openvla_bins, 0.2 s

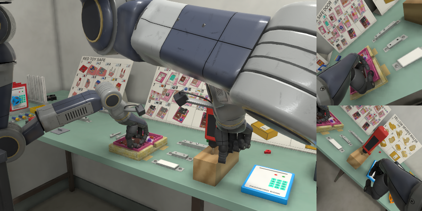R 163 134 683, 1 96 27, 41 -25 88, 4, tips 18 33 106, 18 61 108, 6 44 74, -10 40 66, -21 39 59. L -71 144 980, 2 96 27, -57 23 -79, 8, tips 17 -30 106, 18 -61 108, 6 -45 62, -10 -43 56, -22 -42 51. Base. Camera 428, -1 -96 -27

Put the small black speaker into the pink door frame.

128 128 128 128 128 128 12 128 128 128 128 128 128 128 128 128 128 128 128 128 128 128 128 125 127 128 128 128 27 128 128 128 128 128 128 128 128 128 128 128 128 128 128 128 128 128 128
